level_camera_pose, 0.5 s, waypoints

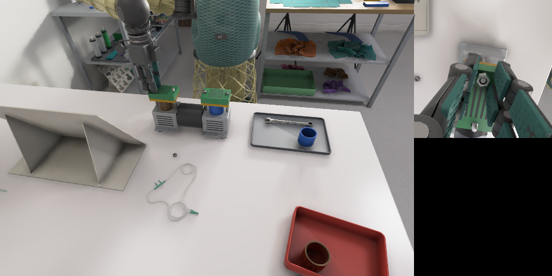R -211 427 694, 0 100 -1, 33 1 94, 20. Base. Camera 603, -4 71 71, 100 5 0
R447607423500600499533501594020 B500500500

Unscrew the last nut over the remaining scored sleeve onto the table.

R447606424500600500598500518020
